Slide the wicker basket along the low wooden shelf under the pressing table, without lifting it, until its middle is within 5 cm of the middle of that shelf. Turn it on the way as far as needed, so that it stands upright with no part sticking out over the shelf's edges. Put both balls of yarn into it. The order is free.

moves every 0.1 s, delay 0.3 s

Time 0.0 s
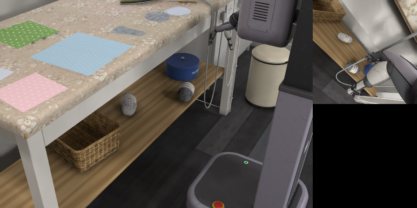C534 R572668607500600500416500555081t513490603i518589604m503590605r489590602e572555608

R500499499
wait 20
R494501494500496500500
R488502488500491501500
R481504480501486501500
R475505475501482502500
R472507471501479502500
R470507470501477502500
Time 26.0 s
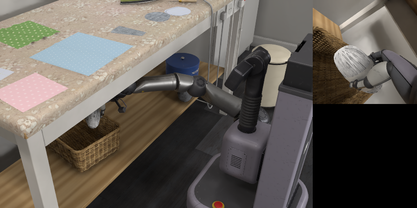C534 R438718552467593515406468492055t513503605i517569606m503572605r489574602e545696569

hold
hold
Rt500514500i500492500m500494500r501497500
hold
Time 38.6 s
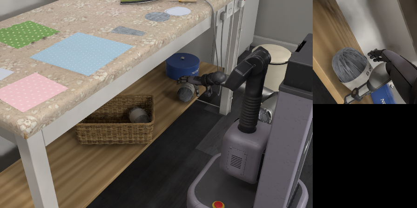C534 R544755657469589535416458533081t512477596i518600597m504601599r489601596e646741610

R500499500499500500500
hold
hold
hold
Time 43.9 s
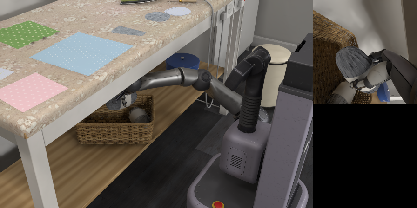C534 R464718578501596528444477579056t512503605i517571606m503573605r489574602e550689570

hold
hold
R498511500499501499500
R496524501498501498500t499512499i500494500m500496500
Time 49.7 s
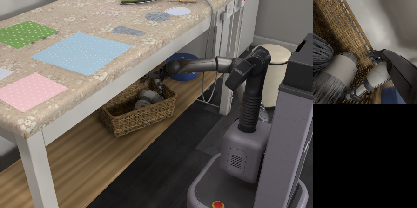C534 R495743647490598515424482563081t512482599i518596600m503597601r489596599e592700617

R460499504500496501500
R475499502r501503499
R486499500
Rt501500501
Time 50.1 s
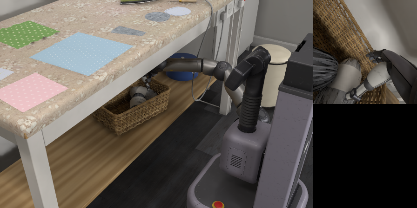C534 R479743651489598514420483558081t512482599i518596600m503597601r489597598e576704613

hold
Rt502501501r501501500
Rt502501500
Rt502501500
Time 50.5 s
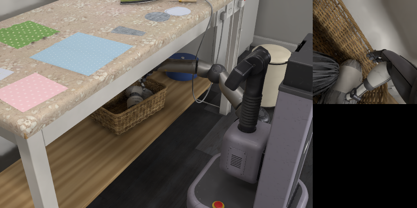C534 R476743651488598514420482557081t512482600i518596600m503597601r489598598e572705611

hold
Rt501501500
R501498500r500499500
R508490498
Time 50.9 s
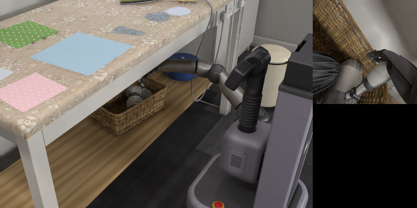C534 R476743651488598514420482557081t513482600i518596600m503597601r490599598e572705611

R517481494
R527471485501499501500t499500500
R535466474501499502500t499499500
R539465464501499503500
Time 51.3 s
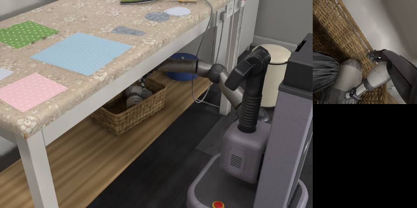C534 R477742651488598514420482557081t514483600i518596600m503597601r490598598e573705611

R542466458501499503500
R542469454501499503500
R543472451501499503500
R543476449501499503500
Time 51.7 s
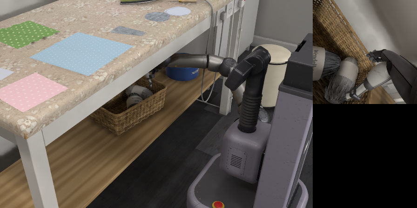C534 R488731641485598515420479556081t513482600i518596600m503597601r490598598e589696614

R544479447501499503500
R544482447501499503500
R543484446502499503500e536502499
R542486447
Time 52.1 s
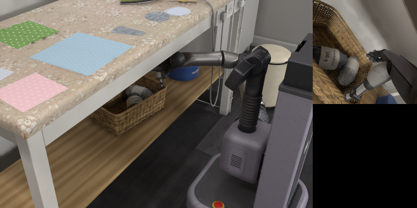C534 R502723626481597516420475555081t513482600i518596600m503597601r490598598e604693615

R540487450501499502500
R534488457501500502500
R527491466
R517494478
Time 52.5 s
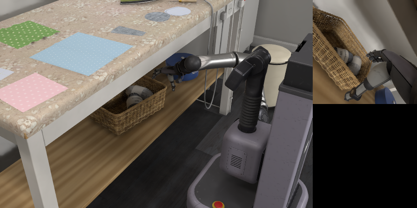C534 R515718610478596518420472553081t513482600i518596600m503597601r490598598e614693614

R509497489500500500500
hold
hold
hold
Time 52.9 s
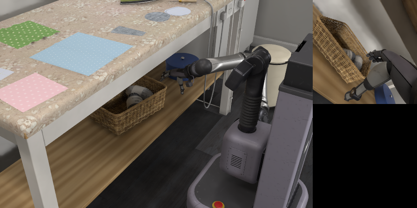C534 R522716602476595519421470553081t513482600i518596600m503597601r490598598e619693613

hold
hold
R499500499
hold
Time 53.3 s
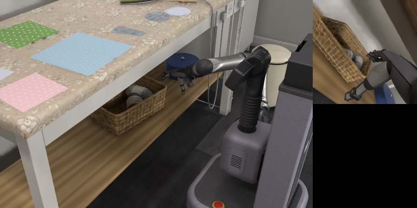C534 R522716602476595518421470553081t513482600i518596600m503597601r490598598e619693613

R498500499
hold
hold
hold
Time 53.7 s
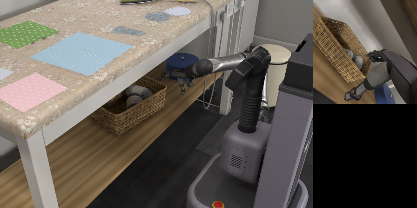C534 R522716601476595518421470553081t513482600i518596600m503597601r490598598e619693613

hold
hold
hold
hold
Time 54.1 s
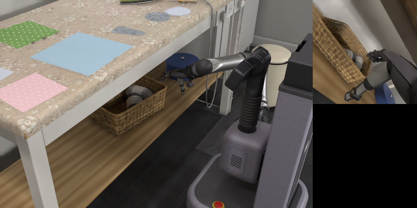C534 R521716601476595518421470553081t513482600i518596600m503597601r490598598e619693613

hold
hold
hold
hold
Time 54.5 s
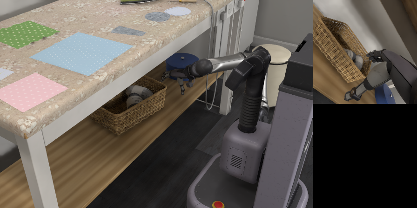C534 R521716601476595518421470553081t513482600i518596600m503597601r490598598e619693613

hold
hold
hold
hold
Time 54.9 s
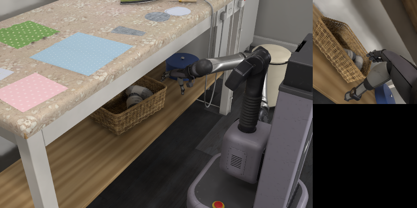C534 R521716601476595518421470553081t513482600i518596600m503597601r490598598e619693613

hold
hold
hold
hold
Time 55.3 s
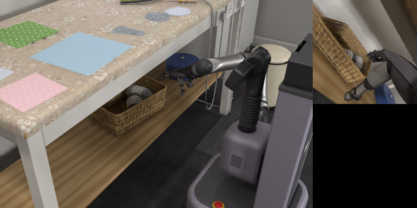C534 R521716601476595518421470553081t513482600i518596600m503597601r490598598e619693613

hold
hold
hold
hold
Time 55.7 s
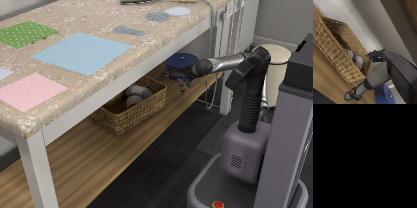C534 R521716601476595518421470553081t513482600i518596600m503597601r490598598e619693613

done
